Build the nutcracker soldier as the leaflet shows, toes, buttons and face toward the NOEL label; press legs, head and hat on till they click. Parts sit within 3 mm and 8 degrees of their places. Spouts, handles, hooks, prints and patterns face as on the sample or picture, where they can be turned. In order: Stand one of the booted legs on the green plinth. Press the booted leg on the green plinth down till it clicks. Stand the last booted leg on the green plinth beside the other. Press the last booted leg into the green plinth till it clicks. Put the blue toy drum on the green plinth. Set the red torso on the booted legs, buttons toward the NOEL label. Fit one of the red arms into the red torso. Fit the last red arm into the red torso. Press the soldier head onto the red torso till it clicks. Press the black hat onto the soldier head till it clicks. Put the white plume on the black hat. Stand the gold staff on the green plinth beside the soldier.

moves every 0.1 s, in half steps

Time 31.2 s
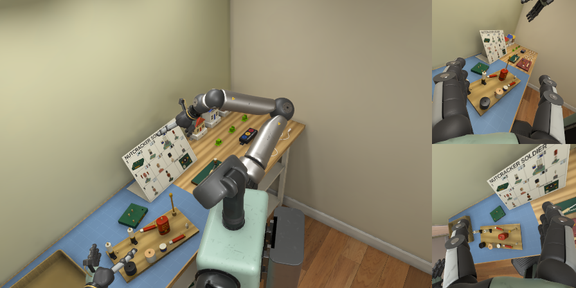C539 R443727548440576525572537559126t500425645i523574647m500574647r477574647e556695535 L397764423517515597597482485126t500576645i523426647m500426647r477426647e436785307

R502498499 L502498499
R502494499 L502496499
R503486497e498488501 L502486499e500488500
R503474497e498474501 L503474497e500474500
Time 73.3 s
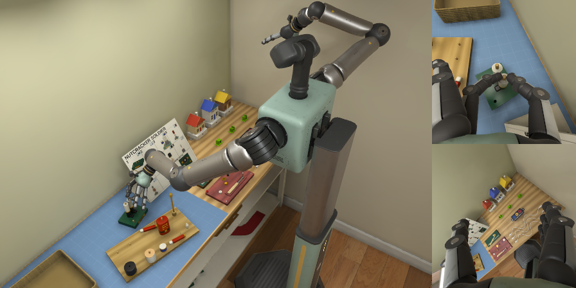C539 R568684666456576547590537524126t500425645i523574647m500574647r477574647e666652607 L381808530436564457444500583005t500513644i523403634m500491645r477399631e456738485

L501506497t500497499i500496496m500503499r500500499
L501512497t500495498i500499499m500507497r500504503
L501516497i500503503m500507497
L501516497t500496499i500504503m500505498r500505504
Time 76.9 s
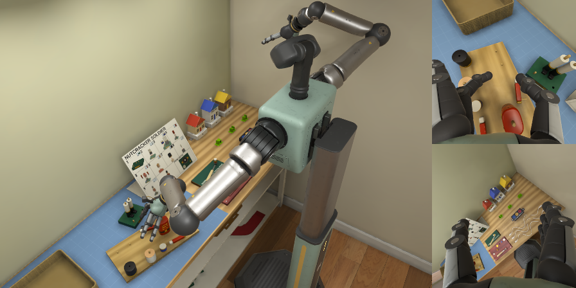C539 R568684666456576547590537524126t500425645i523574647m500574647r477574647e665651607 L408805487429568482476501597042t500531645i523399631m500471647r477398629e463726426

L563544454501514497500
L557540461501512497500
L553540465502512499500
L551538466502512499500
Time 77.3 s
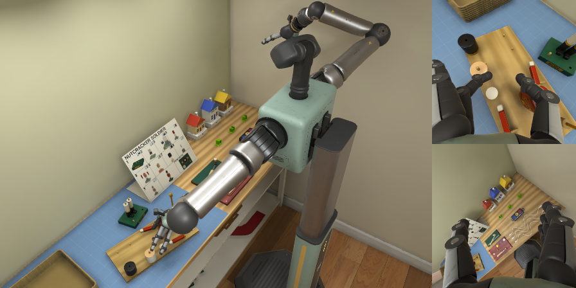C539 R568684666456576547590537524126t500425645i523574647m500574647r477574647e665651607 L420815479429570488485501599042t500531645i523399631m500471647r477398629e463714418

L547534467502510499500
L537526474502506499500
L524516484502504499500
L510506494
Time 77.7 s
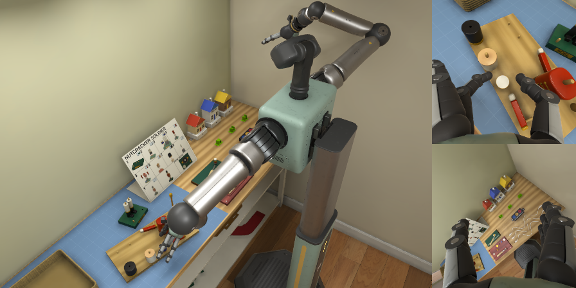C539 R568684666456576547590537524126t500425645i523574647m500574647r477574647e665651607 L427820474430571492490501599042t500531645i523399631m500471647r477398629e464713418

hold
L502500499
hold
L504502498
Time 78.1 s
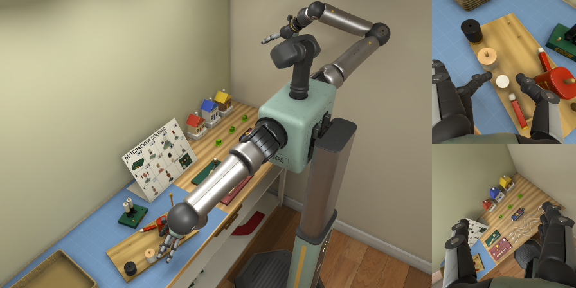C539 R568684666456576547590537524126t500425645i523574647m500574647r477574647e665651607 L427820474430571492490501599042t500531645i523399631m500471647r477398629e464713418

L504516498
L503530497
L504540498
L504542498
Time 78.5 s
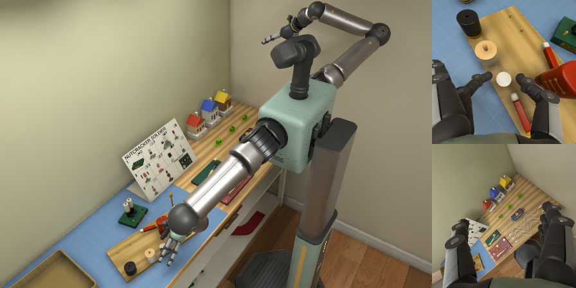C539 R568684666456576547590537524126t500425645i523574647m500574647r477574647e665651607 L427827474430571492489501599042t500531645i523399631m500471647r477398629e463717420

L502534499
L501524497499500503500
L504512498
hold
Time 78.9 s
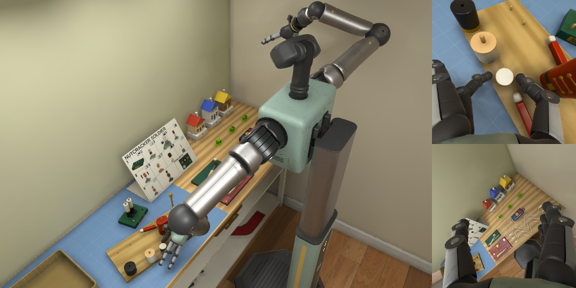C539 R568684666456576547590537524126t500425645i523574647m500574647r477574647e665651607 L427831474429570492489501599042t500531645i523399631m500471647r477398629e463722423

hold
Lt500498500i500498498m500503500
Lt500495500m500505500
Lm500505500
Lt500495500m500505500
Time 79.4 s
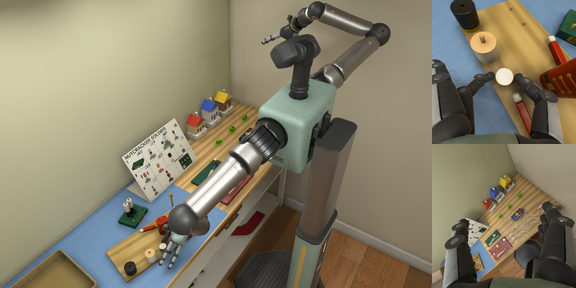C539 R568684666456576547590537524126t500425645i523574647m500574647r477574647e665651607 L427831474429570492489501599033t500527645i523400631m500476647r477398629e463722424

Lt500495500m500505500
Lt500495500m500505500
Lt500495500m500506500
Lt500494498i500498498m500510497r500501501
Lt500485494i500501501m500524489r500505504
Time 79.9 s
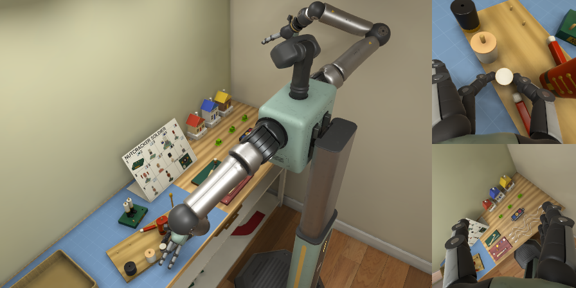C539 R568684666456576547590537524126t500425645i523574647m500574647r477574647e665651607 L427831474429570492489501599027t500523645i523400632m500479647r477398629e463722423

Lt500476489i500504503m500536480r500506505
Lt500475488i500506505m500537479r500506505
Lt500474489i500507505m500537480r500506505
Lt500475489i500507505r500506505
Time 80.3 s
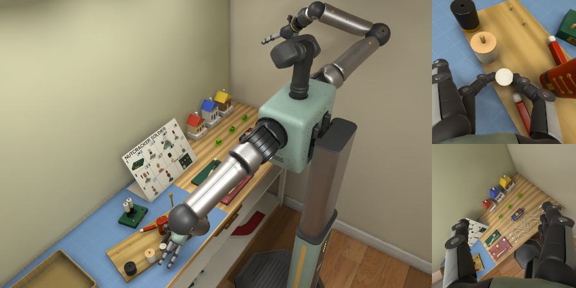C539 R568684666456576547590537524126t500425645i523574647m500574647r477574647e665651607 L427831474429570492489501599024t500522644i523405635m500480646r477404634e463722423

Li500506504r500507505
Li500506504r500507504
L500496500
L500484500i500504502r500506503
